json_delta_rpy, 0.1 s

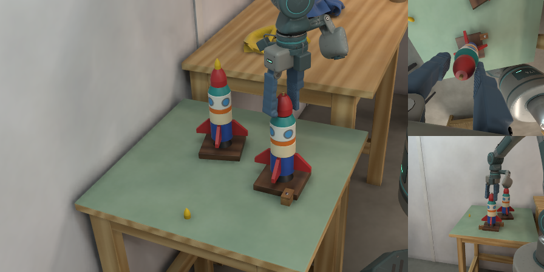R 419 267 211, -1 0 -100, -56 -83 0, 51. Base. Camera 151 1320 823, 36 -77 -54, -92 -38 -7

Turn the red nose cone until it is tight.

{"arm": {"position": {"x": 3.2, "y": -0.3, "z": 0.2}, "rotation": {"roll": 0.0, "pitch": 0.1, "yaw": 9.0}}}
